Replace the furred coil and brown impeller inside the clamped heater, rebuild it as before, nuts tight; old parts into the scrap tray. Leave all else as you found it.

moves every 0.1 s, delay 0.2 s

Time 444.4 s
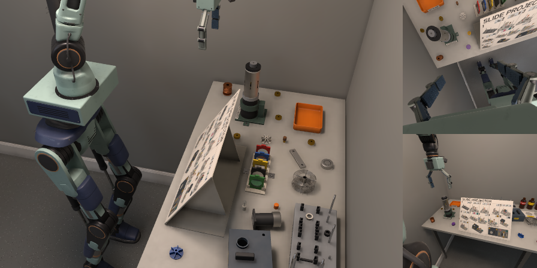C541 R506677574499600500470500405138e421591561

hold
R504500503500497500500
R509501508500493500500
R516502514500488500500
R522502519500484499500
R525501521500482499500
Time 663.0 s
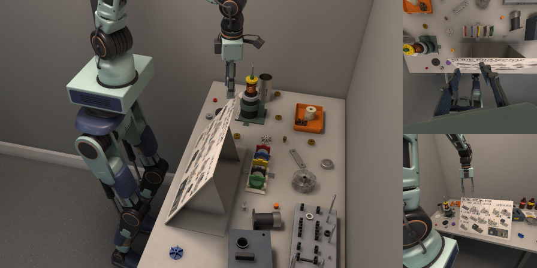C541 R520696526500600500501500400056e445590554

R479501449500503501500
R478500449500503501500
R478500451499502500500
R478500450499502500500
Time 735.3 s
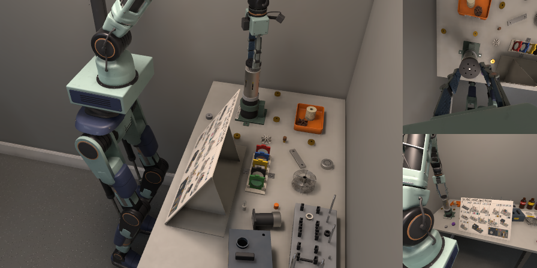C541 R548709592500600500518500402058e475602560

R500505501
R500505500e503503497
R500505500
R500504500
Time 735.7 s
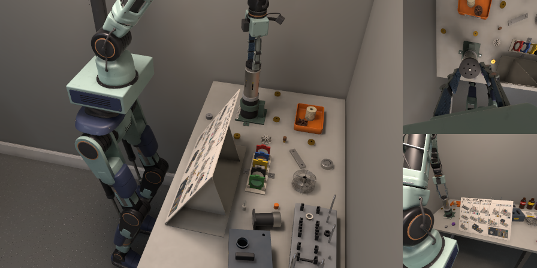C541 R548711592500600500518500402058e476603560

hold
hold
R500502499
R500503498
R501503498
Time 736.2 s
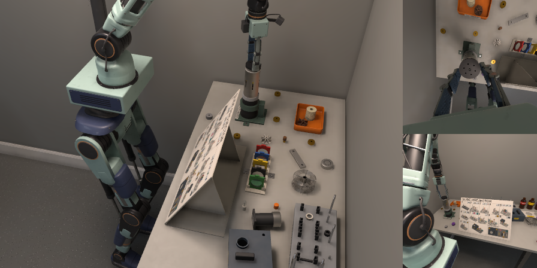C541 R548711592500600500518500402058e476603559

R501503497
hold
hold
R500501499
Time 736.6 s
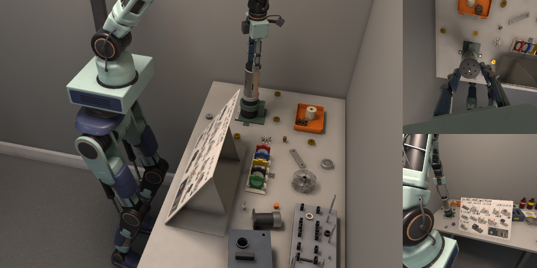C541 R548712592500600501518501402058e477604559

R500502500
R500503500
R500503501
hold
hold
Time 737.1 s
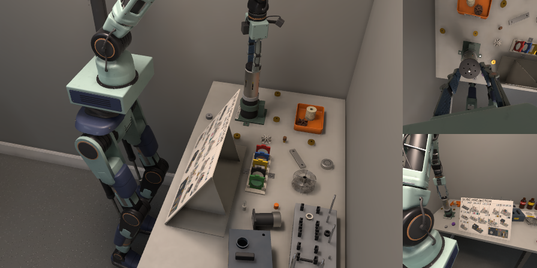C541 R548713592500600500518500402058e477604559

R500501500500500500513
R500500500
hold
hold
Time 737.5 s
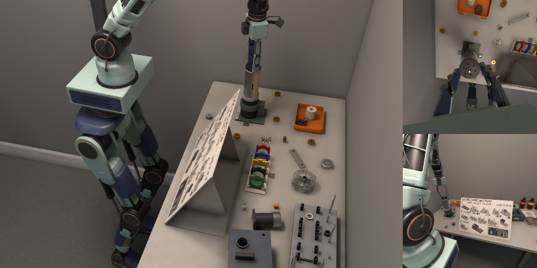C541 R548713592500600500518500402067e477604559

hold
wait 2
R499492500
R498484500500501500471
R491479499500504500500
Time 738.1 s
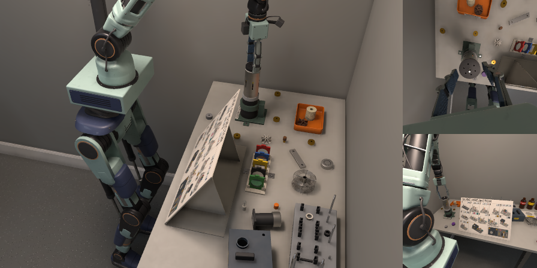C541 R548713592500600500518500402071e476603559

R480479498500506500500
R464486497500507500500
R452495495500508500500
R446502495500508501500
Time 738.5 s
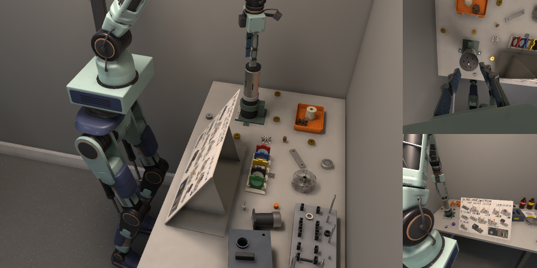C541 R542704591501600500511500401043e465597560

R448506495500509501500
R451517495500510501500
R458529496500510501500
R472541497500510501500
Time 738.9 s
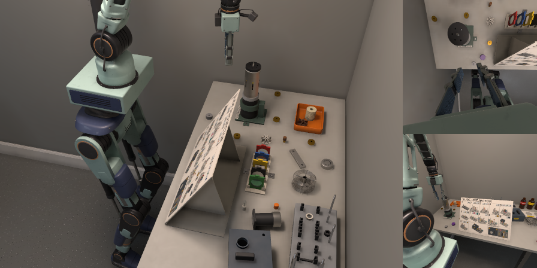C541 R521705589501600500500500400042e450590564

R484550499500510501500
R493553500500509501500
R498554500500508501500
R499555500500506500500
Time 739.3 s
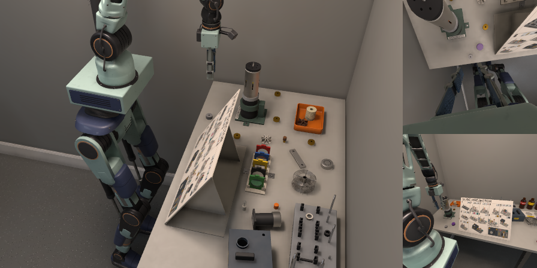C541 R508722588500600500484500401042e451590565

R500554501500504499500
R500551501
R500547500500500500500
R500533500e528521511
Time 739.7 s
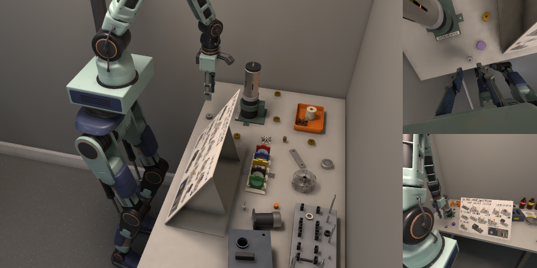C541 R507746588500600500475500403042e472600565

R500518500
R500508499
R501504500
hold
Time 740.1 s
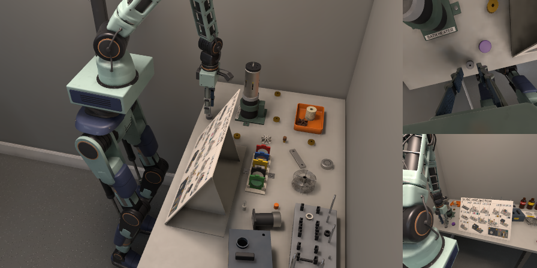C541 R507761588499600500475500403042e485609570

hold
hold
R499506500
R499512500
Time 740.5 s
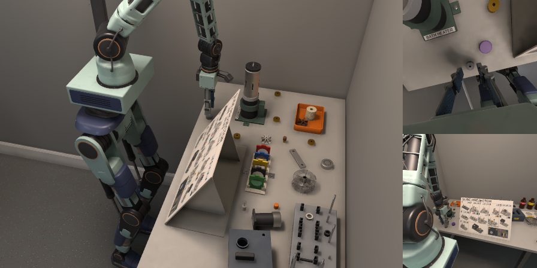C541 R507762588500600500475500403042e485610571

R500514500
R500514500
R499512501
R500509500
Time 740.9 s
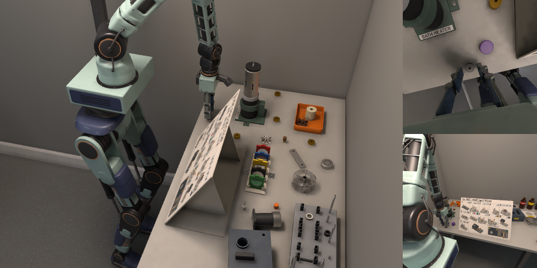C541 R507767588500600500475500403042e488612574

R500504500
hold
hold
R500500500500500500460
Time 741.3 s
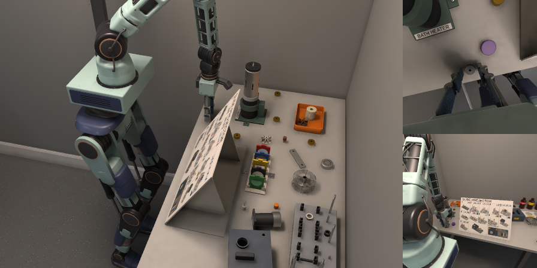C541 R507770588500600500475500403042e491615577

R500500500500500500460
R500500500500500500460
R500500500500500500465
hold
hold
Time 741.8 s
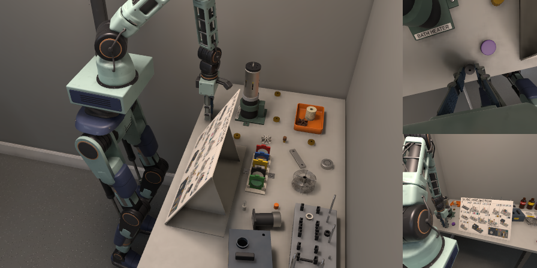C541 R507770588500600500475500403027e491615577

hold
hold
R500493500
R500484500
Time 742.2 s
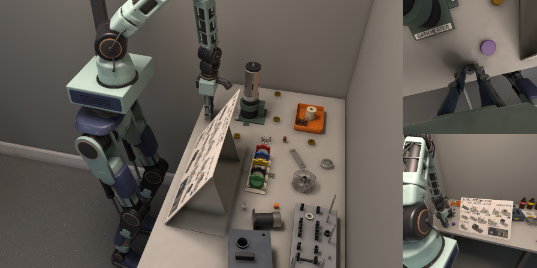C541 R507770588500600500475500403027e491615577

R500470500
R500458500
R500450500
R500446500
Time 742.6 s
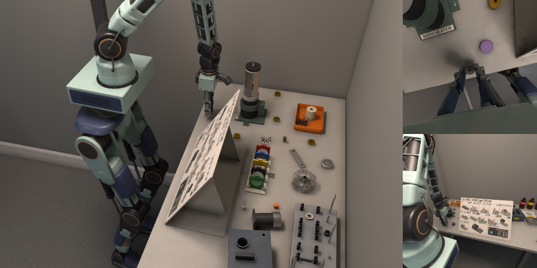C541 R507763588500600500475500403027e485610573

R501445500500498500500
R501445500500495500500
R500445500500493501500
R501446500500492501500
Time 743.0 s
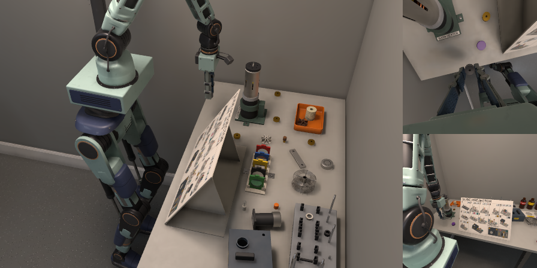C541 R507740588501600500476500403027e466597564

R505445500500491501500
R511447501500491501500
R525455503500490501500
R538466504500489500500
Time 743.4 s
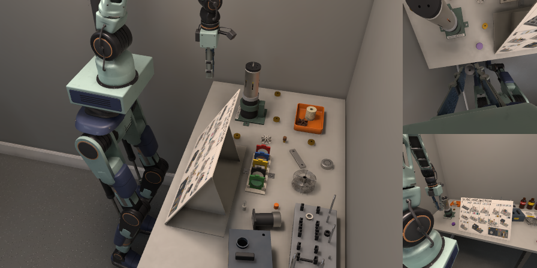C541 R508716588500600500487500401027e446589566

R548480504500490500500
R553491505500491500500
R556498505500492500500e551521482
R553502505500493499500
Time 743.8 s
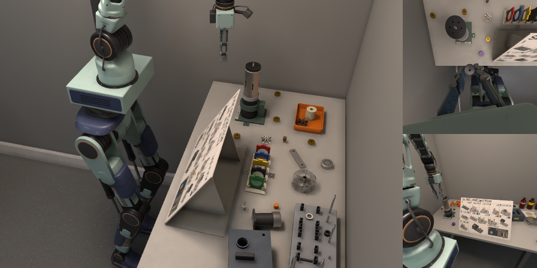C541 R522701589500600500503500400027e450590564

R542505504501494499500
R527508503500495499500
R515511502500496498500
R506512501500497498500
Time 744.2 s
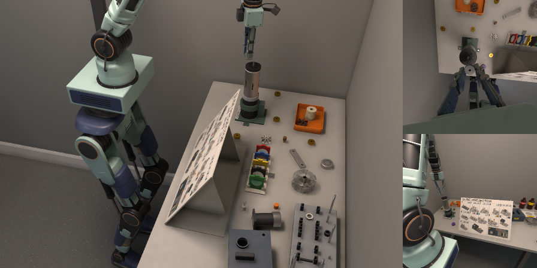C541 R544701591498600500514500401027e470600559

R501507500
R500502500
hold
hold
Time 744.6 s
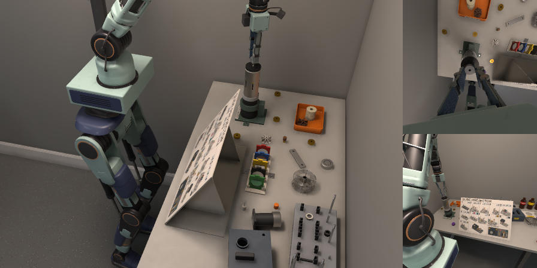C541 R548706592500600500518500402027e474602558

R500502500
R499504500
R499505500
R500505499
R500506499
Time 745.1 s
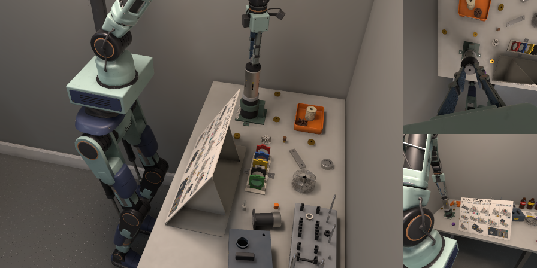C541 R548706592500600500518500402027e475602558

R500506500
R500505500
R500504500
hold
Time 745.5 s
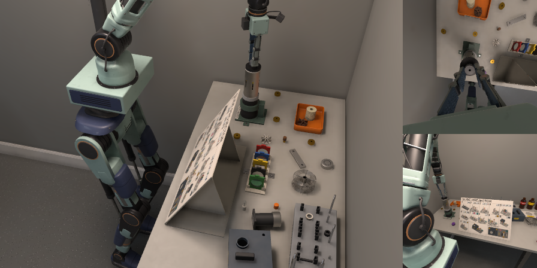C541 R548709592500600500518500402027e476603558

R500502500
hold
hold
R500502500500524501500
R500502500501548501500
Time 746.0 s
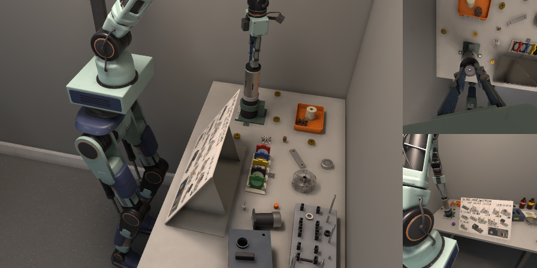C541 R548710592501600500518500402027e476603558

R500502500501558500500
R500502500501557500500e498497511
R500502500501557501500
R500502499501559500500
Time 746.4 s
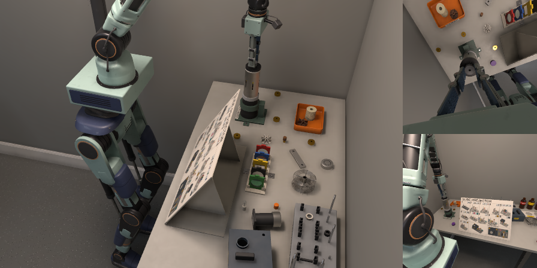C541 R548710592500600500453500412027e475602563

R500502499500558500500
R500502499500558500500
R500502499500559500500
R500502499500559500500
